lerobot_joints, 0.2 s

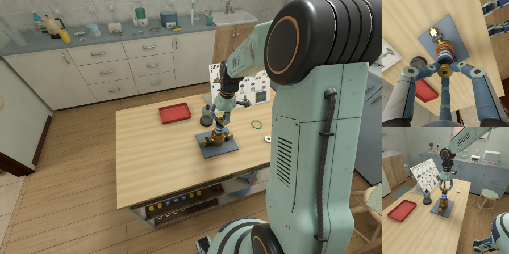R joints 11 25 102 1 47 -130, 478 -97 998, 0 0 -100, -47 88 0, 23, tips 0 -20 146, 16 10 146, -17 10 146. Torso joints 306. Base. Camera 43 188 1553, 60 -19 -77, -30 -96 0
{"j1.pos": 11.3, "j2.pos": 25.1, "j3.pos": 102.5, "j4.pos": 1.3, "j5.pos": 47.0, "j6.pos": -130.3, "grip.pos": 16, "thumb_x.pos": 0.0, "thumb_y.pos": -19.9, "thumb_z.pos": 145.8, "index_x.pos": 16.3, "index_y.pos": 9.6, "index_z.pos": 145.9, "middle_x.pos": -17.1, "middle_y.pos": 10.3, "middle_z.pos": 146.2, "t1.pos": 306.0, "forward.pos": 0.0, "left.pos": 0.0, "turn_left.pos": 0.0}

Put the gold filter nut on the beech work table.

{"j1.pos": 11.3, "j2.pos": 24.9, "j3.pos": 102.2, "j4.pos": 1.2, "j5.pos": 47.4, "j6.pos": -153.2, "grip.pos": 6, "thumb_x.pos": 0.0, "thumb_y.pos": -10.1, "thumb_z.pos": 141.3, "index_x.pos": 4.3, "index_y.pos": 1.0, "index_z.pos": 139.1, "middle_x.pos": -5.1, "middle_y.pos": 2.2, "middle_z.pos": 140.1, "t1.pos": 306.0, "forward.pos": 0.1, "left.pos": 0.0, "turn_left.pos": 0.0}
